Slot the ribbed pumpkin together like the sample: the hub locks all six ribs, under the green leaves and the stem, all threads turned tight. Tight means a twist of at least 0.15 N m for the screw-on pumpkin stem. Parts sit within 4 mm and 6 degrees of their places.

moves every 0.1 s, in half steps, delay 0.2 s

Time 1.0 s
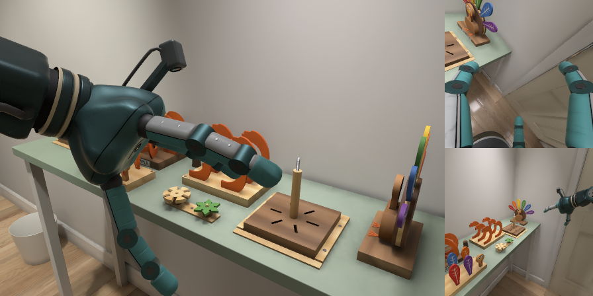C521 R498542317580559485483498401148t500416653i573542653m427542653e394542297

hold
R500496500t500506500i495497500m505497500
R500488500t500512500i490494500m510494500
R500486500t500511500i490494500m510494500
Rt500509500i491495500m509495500
Rt500506500i491495500m509495500
Rt500505500i491495500m509495500
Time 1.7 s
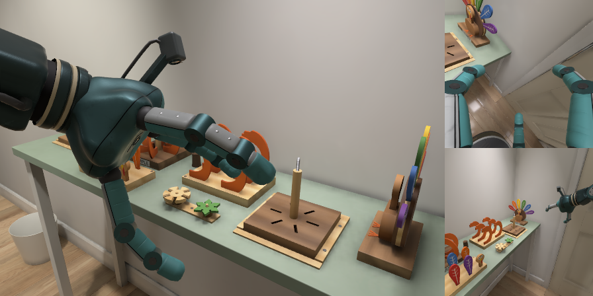C521 R498540317580559485483498401125t500429653i561535653m439535653e395542297

Rt500505500i491495500m509495500
Rt500507500i491495500m509495500
R500494500t500508500i490494500m510494500
R500482500t500508500i490494500m510494500e500482500
R500466500t500508500i490494500m510494500e498464501
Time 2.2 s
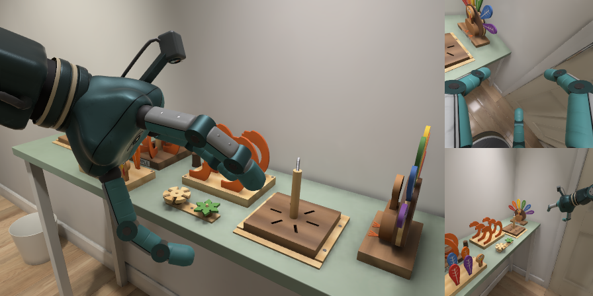C521 R498540317580559485483498401097t500439653i547527653m453527653e396542297

R500454500t500508500i490494500m510494500e500454500
R500446500t500508500i489494500m511494500e505456502
R500448500t500509500i489494500m511494500e505456502
R500454500t500512500i489493500m511493500e503456501
R500458500t500512500i490494500m510494500e498458501
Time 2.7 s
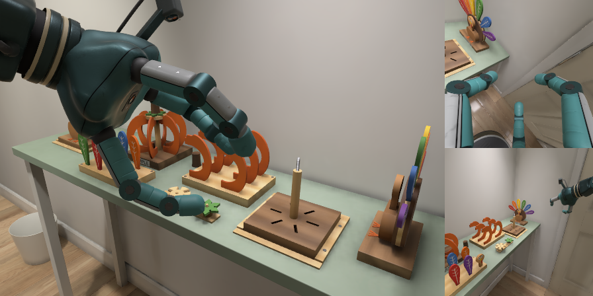C521 R498529317580559485483498401068t500450653i534519653m466519653e396534298

R500458500t500513499i495497499m505497499e500458500
R500458500t500513499i496498499m504498499e500458500
R500460500t500504499e498458501
R500460500t500504498i491495497m509495497e497458499
R500470500t500500501i499500500m501500500e492458498
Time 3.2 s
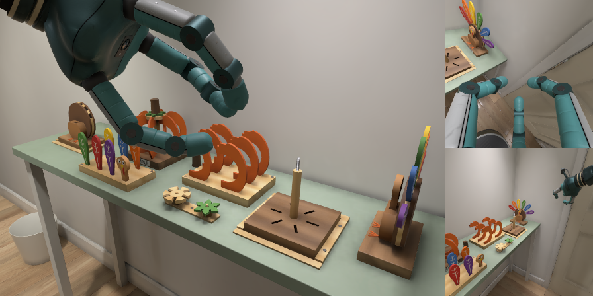C521 R498517317580559485483498401038t500470652i522513652m478513652e397521298

R500482500t500503501e492470498
hold
Ri499500500m501500500
Rt500508497i490494496m510494496
Rt500503500i501500501m499500501
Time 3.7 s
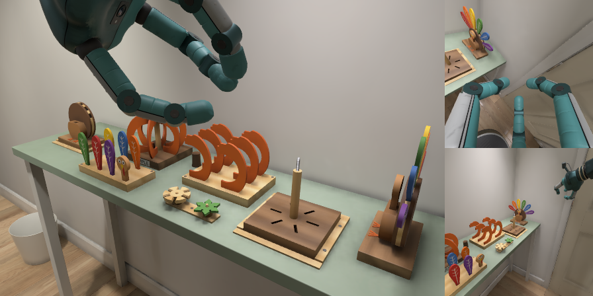C521 R498513317580559485483498401034t500472653i521512652m479512652e395515297

Ri503502501m497502501
R500500500 B505500500
B515500500
B529500500
B543500501
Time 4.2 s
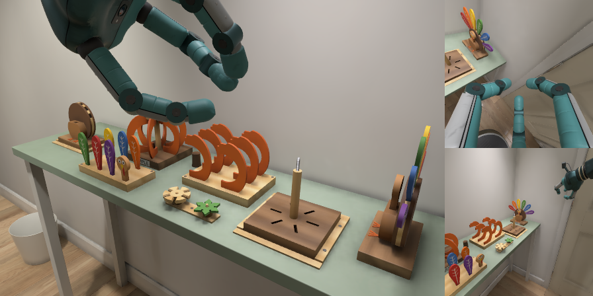C521 R499512317580559485483499401032t500476652i521512652m479512652e396515298

B554500501
B561500501
B564500501
B564500501
B560500501
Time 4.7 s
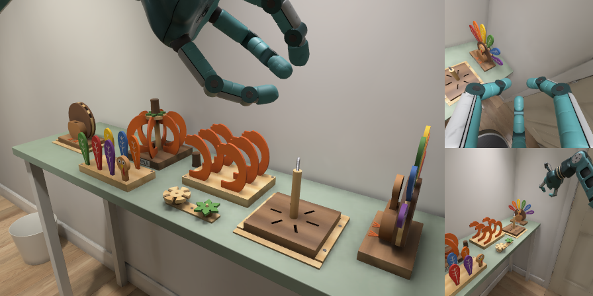C521 R516513337580559485483498401033t500476652i521512652m479512652e411515314

B553500501
B544500501
B532500500
B518500500
hold
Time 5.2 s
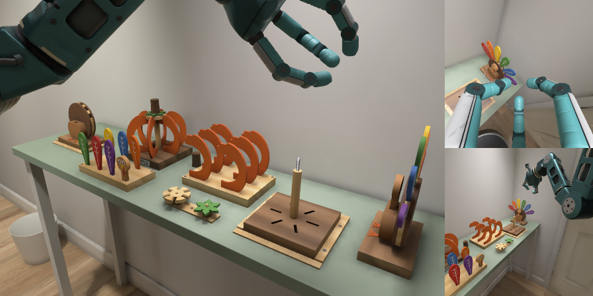C521 R535513358580559485483498401033t500476652i521512652m479512652e431515336

hold
hold
hold
hold
hold
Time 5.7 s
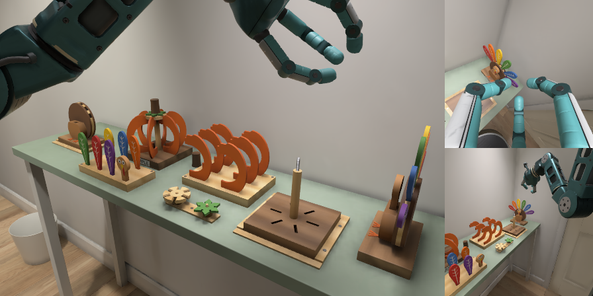C521 R536512359580559486483499401033t500476652i521512652m479512652e434515339

hold
hold
hold
R486512517498494508500
R474526540493490516500
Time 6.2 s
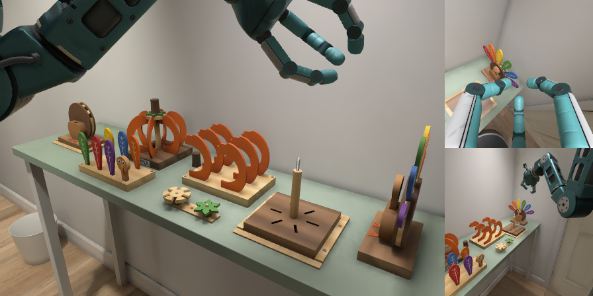C521 R536513359580559486483498401033t500476652i521512652m479512652e434515339

R463540560489486522500
R452546570488482527500
R448552575486480528500
R446556576486480528500
R447558578487482526500
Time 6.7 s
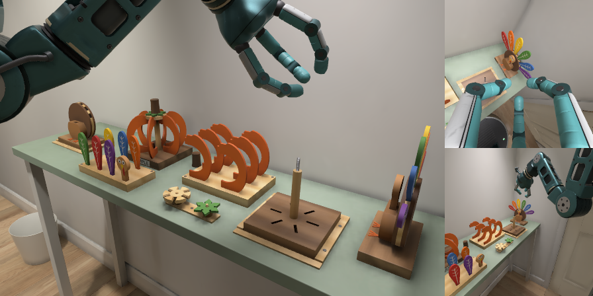C521 R527521372570570489496489401033t500476652i521512652m479512652e434515340

R448560579486484524500
R450564578484484520500
R452564578483486519500
R452566578481488515500
R454568577478488514500
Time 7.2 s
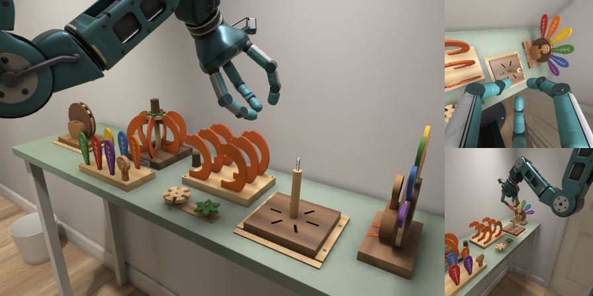C521 R512539394555582487515474405033t500476652i521512652m479512652e438514346

R456572573476488514500
R460572568475490512500
R471564551474492507500
R484548529476494507500
R494526510486496503500
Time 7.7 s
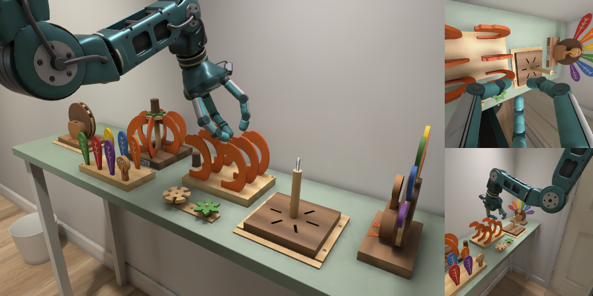C521 R502556410548583474526458413033t500476652i521512652m479512652e441513356

hold
hold
hold
R513514495501502502500
R526530493
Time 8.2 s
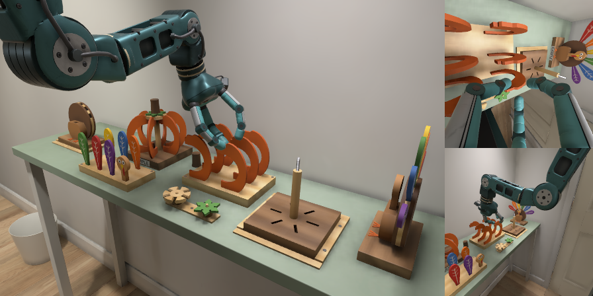C521 R501561412548582468529450418033t500476652i521512652m479512652e443511361

R527534492501502502500
R520528491
R509516492
hold
hold
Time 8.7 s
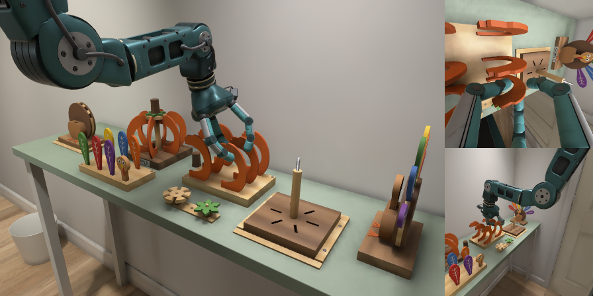C521 R506567410546582467528451417033t500476652i521512652m479512652e445510361

Rt500503500i498499500m502499500
Rt500505500i496498500m504498500
Rt500505500
Rt500505500i496498500m504498500
Rt500505500i496498500m504498500
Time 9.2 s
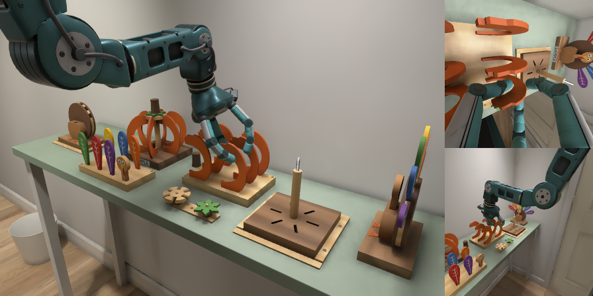C521 R506567410547582467528451417026t500480652i519511652m481511652e445510361

Rt500505500i496498500m504498500
Rt500505500i496498500m504498500
Rt500505500i496498500m504498500
Rt500505500i496498500m504498500
Rt500505500i496498500m504498500
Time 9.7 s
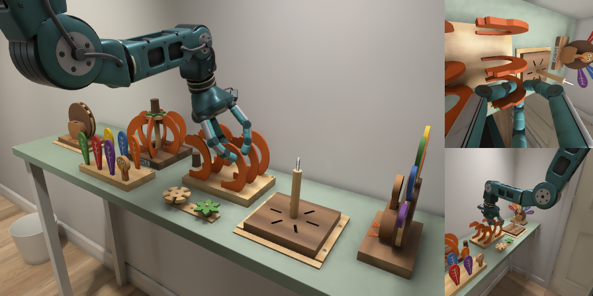C521 R506567410547582467528451417013t500488653i513508652m487508652e445510361

Rt500501500i496497500m501500500
Ri496497500
Rt500499499i495497500
Ri495497499
Rt500506497i494497496m508496496
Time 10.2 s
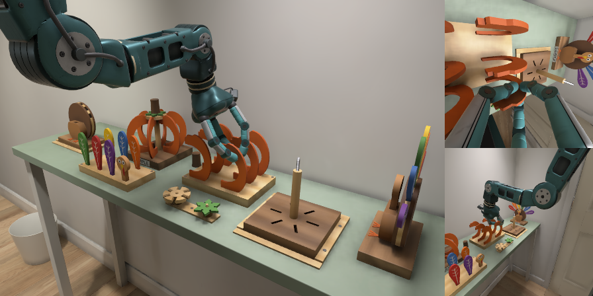C521 R506567410547582467528451417007t500490653i508505653m487507653e445510361

Rt500514493i484491488m519489489
Rt500521488i476486480m528484480
Rt500521487i474485478m529483478
hold
hold
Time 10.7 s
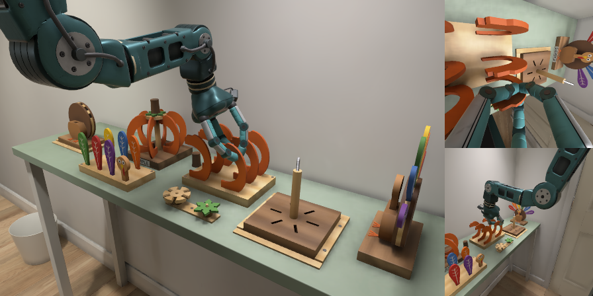C521 R506567410546582467528451417000t500494651i506503651m489506652e445510361

R500482500
R502466499
R511460491503504498500
R527462483505508497500
R550466470507510496500
R570470461509510495500
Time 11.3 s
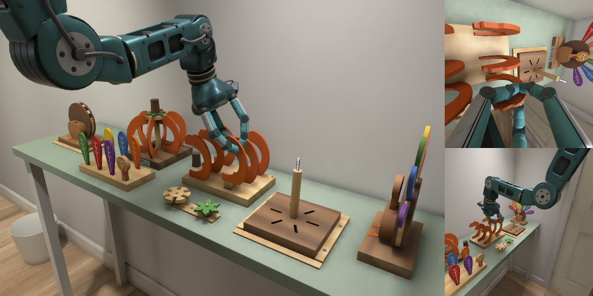C521 R506562410547582468528452417000t500494651i505503651m489506652e445511361

R585474452507510496500
R594476447504510495500
R593480441503510496500
R588486437500506496500
R582498429495502498500
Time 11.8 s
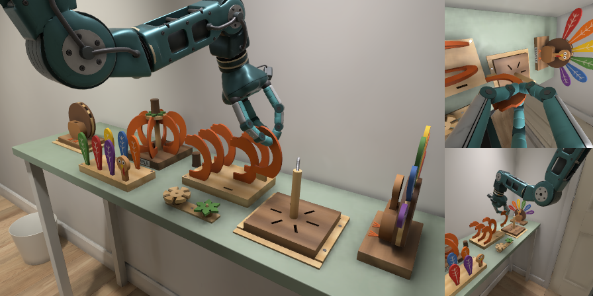C521 R527554398547583468517457412000t500494651i505503651m489506652e454509359

R573512425492496502500
R548526430490490506500
R524536441489486509500
R506536462490486510500
R498526480493488508500
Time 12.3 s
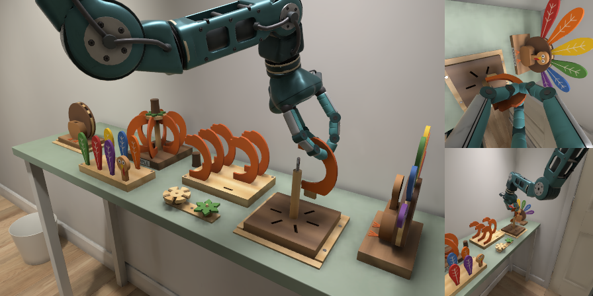C521 R544555381546582465519453414000t500494651i505503651m489506652e462506356

R496514493496492505500
hold
hold
hold
R504506503
